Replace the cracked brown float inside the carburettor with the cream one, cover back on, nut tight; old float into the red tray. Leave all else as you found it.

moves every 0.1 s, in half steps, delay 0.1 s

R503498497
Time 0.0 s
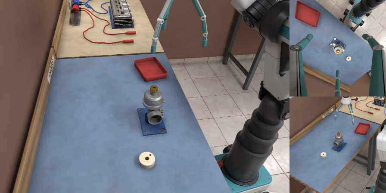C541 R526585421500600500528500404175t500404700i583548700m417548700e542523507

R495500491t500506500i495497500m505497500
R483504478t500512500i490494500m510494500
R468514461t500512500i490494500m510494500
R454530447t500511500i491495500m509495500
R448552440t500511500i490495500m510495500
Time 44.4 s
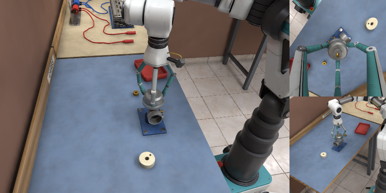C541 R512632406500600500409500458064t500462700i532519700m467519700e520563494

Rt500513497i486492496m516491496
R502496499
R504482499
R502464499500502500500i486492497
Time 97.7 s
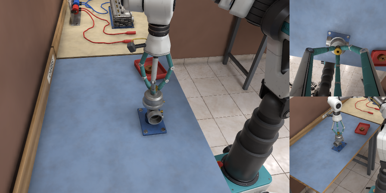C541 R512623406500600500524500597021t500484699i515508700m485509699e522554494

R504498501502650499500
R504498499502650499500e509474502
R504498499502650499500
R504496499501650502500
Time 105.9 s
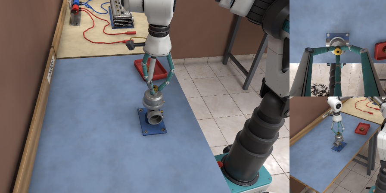C541 R512623406500600500551500586021t500484699i514508699m485509699e522553494

R504496499500650500500
R504496499501650502500e507480502
R504496499501650502500
R504496499500650500500
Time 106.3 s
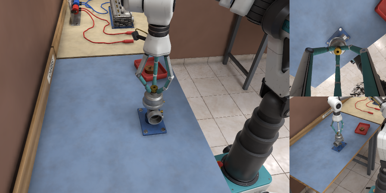C541 R512623406500600500597500524021t500484699i514508699m485509699e522550494

R504496499500652500500
R504498499500652500500e506480500
R504498499500650500500
R504498499500650500500
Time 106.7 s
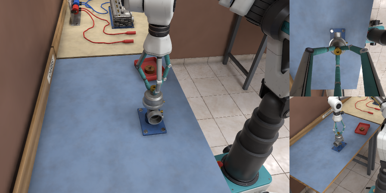C541 R512623406500600500585500447021t500484699i514508699m485509699e523547494

R504496499500648500500
R504496499500634500500
R501496498500614500500
R501496498500578500500
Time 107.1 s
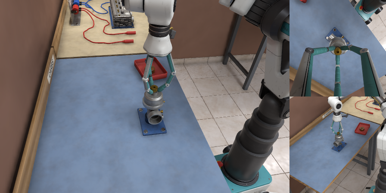C541 R512623406500600500529500404021t500484699i514509699m485509700e524544494

hold
hold
hold
Ri486493495
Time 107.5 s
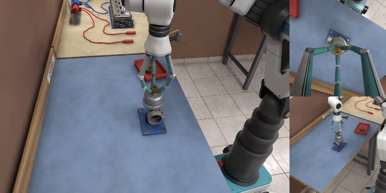C541 R512623406500600500510500401021t500484699i514509699m485509700e524544494

hold
Rt500508497i489495496m511493496
Rt500503499i496498499m504498499
R502498499500494500500t500499500i500501500m499500500e503494503
R504498499500470500500t500499500i501501500m499501500e501500504
R504498499500438500500t500498500m498501500
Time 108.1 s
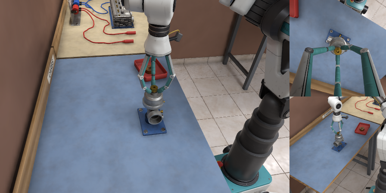C541 R512623406500600500511500401024t500482699i516509700m484509700e524544494

R504498499500404500500t500498500i501501500m498501500
R502498499500378500500t500498500i502501500m498501500
R502498499500362500500t500498500
R501498498500354500500e495522504
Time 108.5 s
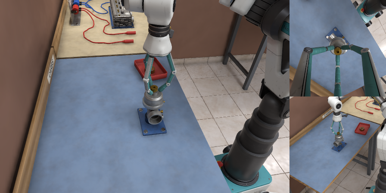C541 R512623406500600500557500418029t500480699i517510700m482511700e524545494

R503498497500352500500i501500500
R501498498501350502500
R503498497501350502500
R504498499500350500500
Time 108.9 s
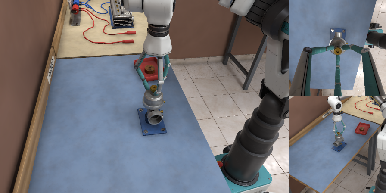C541 R512623406500600500600500492030t500479699i518511700m481511700e523549494

R504498499500350500500e499516502
R501498498500350500500
R501496498500350500500
R503496497500350500500
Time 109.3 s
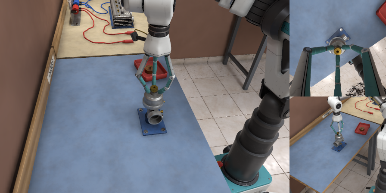C541 R512623406500600500576500565030t500479699i518511700m481511700e522552494

R504498499500350500500
R504498499500350500500e497520503
R504498499500350500500
R504498499500350500500
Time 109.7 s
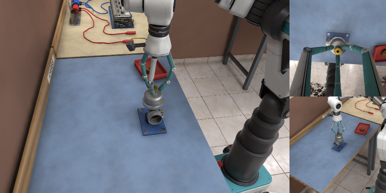C541 R512623406500600500507500600030t500479699i518511700m481511700e521554494

R503498497500348500500e499512502
R504498499500348500500
R504496499500350500500
R504498499500350500500
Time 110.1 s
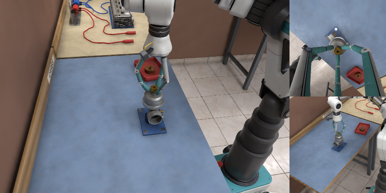C541 R512623406500600500433500574030t500479699i518511700m481511700e521556493

R502500499500350500500
R502498499500350500500e499512504
R504498499500350500500
R504498499500350500500
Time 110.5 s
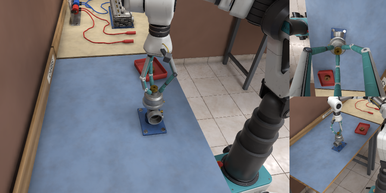C541 R512623406500600500400500504030t500479699i518511700m481511700e521558494

R502498499500350500500
R502498499500352500500
R502498499500366500500e499512504
R502498499500386500500
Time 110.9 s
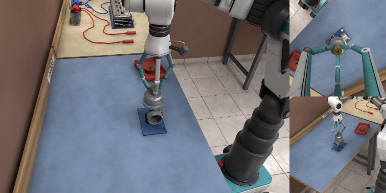C541 R512623406500600500426500433030t500479699i518511700m481511700e520561494

R501498498500422500500
hold
hold
hold
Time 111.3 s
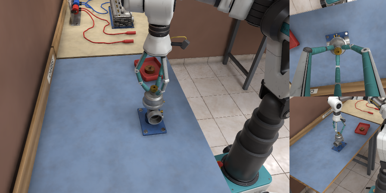C541 R512623406500600500452500412030t500479699i518511700m481511700e520561494

R504498499
hold
Rt500502500i497498500m503498500
Rt500505500i495497500m505497500
R502498499502502499500i495497500m505497500
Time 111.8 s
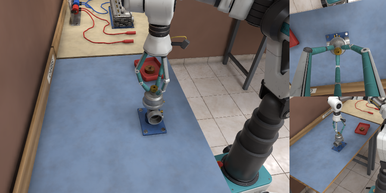C541 R512623406500600500452500412025t500481699i516509700m483509700e520561494

R502498499502504499500t500505500i499500499m501500499
Rt500502499i496498498m504498498
R503498497501504502500t500505498i490494496m510494496
R503496497501508502500t500509497i485491495m515491495
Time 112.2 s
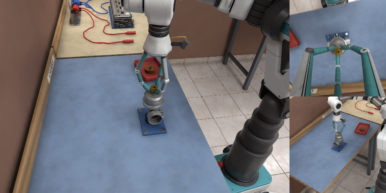C541 R512624406500600500451501413022t500484699i516509699m485509699e520561493

R503496497501530502500t500510497i484491495m515491495
R504496499500556500500i484493495
R504496499500592500500
R504496499500618500500e504488507
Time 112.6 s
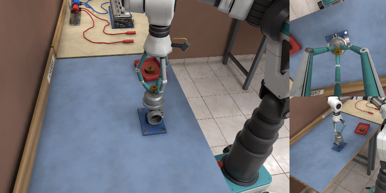C541 R512624406500600501432500427021t500484699i515508699m485509699e520561493

R504496499500636500500
R504496499501644502500
R504498499501648502500
R504498499501650502500
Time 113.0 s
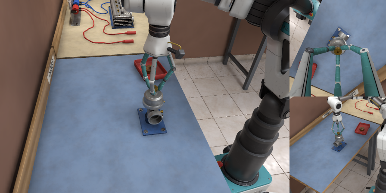C541 R512624406500600501400500491021t500484699i515508700m485509699e521559493

R502498499500650500500e504488507
R502498499500652500500
R502496499500652500500
R502496499501652502500
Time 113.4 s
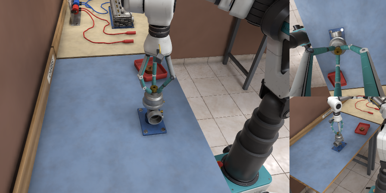C541 R512624406500600500424500565021t500484699i516508700m486509699e521557493

R502498499501650502500i483494494m513491495
R504498499501650502500e504488507
R504498499501650502500
R504496499500650500500
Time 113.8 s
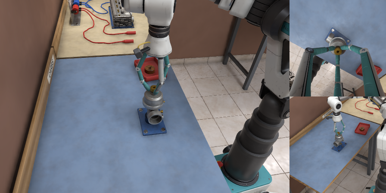C541 R512624406500600500493500600021t500484699i515508700m485508699e521555494

R504496499500650500500
R504496499500650500500e503482503
R504498499500650500500
R504498499501650502500
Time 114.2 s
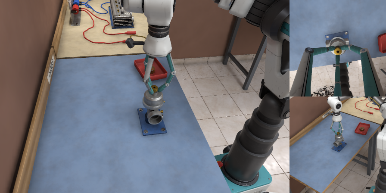C541 R512624406500600500567500575021t500484699i515508699m485508699e522552494

R504498499501650502500
R504496499500650500500e505484503
R504496499500652500500
R504498499500652500500
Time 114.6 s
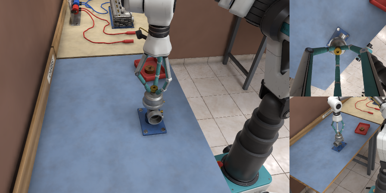C541 R512624406500600500599500515021t500484699i515508699m485508699e522551494

R504498499500652500500e506480500
R504498499500650500500
R504496499500650500500
R504496499501648502500i484495495m515493495
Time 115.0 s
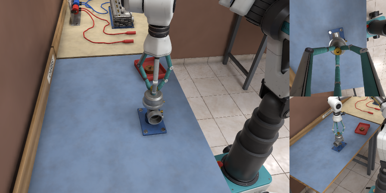C541 R512624406500600500573500432021t500484699i514508699m485508699e523546494

R504496499501634502500
R504498499500614500500
R503498497500578500500
hold
